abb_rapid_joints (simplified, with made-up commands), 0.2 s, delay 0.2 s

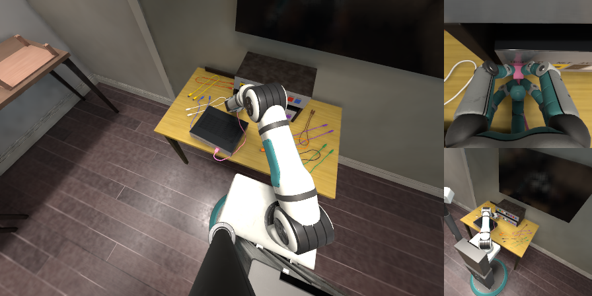R joints -37 65 79 84 -26 89, 718 372 816, 71 0 -70, -57 -59 -58, 22, tips 0 -22 147, 22 -7 147, 4 14 146, 12 -17 93, -12 4 143. Torso joints 714. Base. Camera -4 213 1637, 39 15 -91, 37 -93 0
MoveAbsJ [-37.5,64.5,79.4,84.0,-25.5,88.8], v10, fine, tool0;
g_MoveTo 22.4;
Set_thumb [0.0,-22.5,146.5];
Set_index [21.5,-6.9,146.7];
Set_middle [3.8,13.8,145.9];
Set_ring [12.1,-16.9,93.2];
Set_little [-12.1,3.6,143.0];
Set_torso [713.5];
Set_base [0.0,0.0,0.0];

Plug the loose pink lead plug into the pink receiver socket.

MoveAbsJ [-37.9,64.1,81.0,80.3,-26.3,93.0], v80, fine, tool0;
g_MoveTo 5.8;
Set_thumb [0.0,-22.6,146.5];
Set_index [21.5,-6.8,146.6];
Set_middle [-1.7,-0.6,137.7];
Set_ring [12.0,-16.7,93.6];
Set_little [2.4,1.2,135.7];
Set_base [0.4,0.0,-0.1];
